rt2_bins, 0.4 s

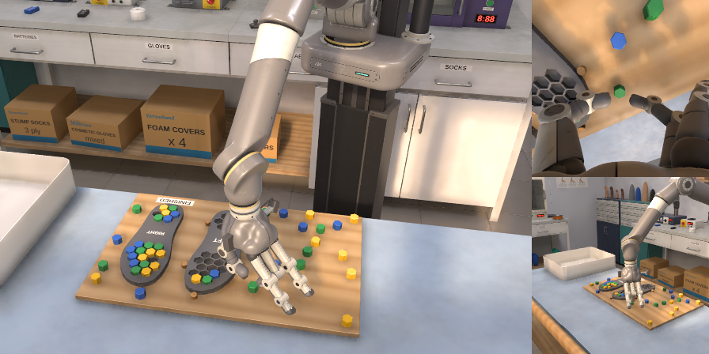R 697 97 46, 1 10 -100, 14 99 10, 28, tips 0 -27 158, 30 122 159, 0 25 160, -30 121 160. Base. Camera 1385 535 862, -71 -42 -56, -52 86 1

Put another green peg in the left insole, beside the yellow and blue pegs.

0 128 128 118 128 128 126 224 128 131 128 128 128 128 128 122 128 128 128 129 128 128 128
